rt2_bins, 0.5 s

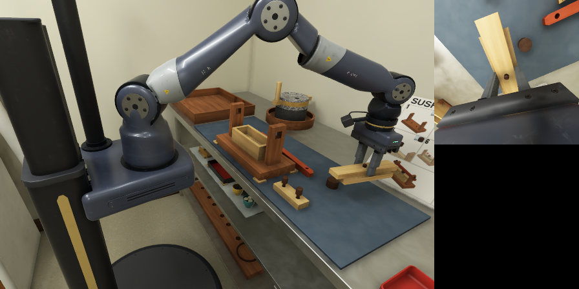R 557 -361 115, 0 -1 -100, 31 95 -1, 35. Base. Camera -109 -616 471, 49 74 -46, 84 -54 2

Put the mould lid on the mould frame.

0 128 201 136 129 128 55 195 128 128 128
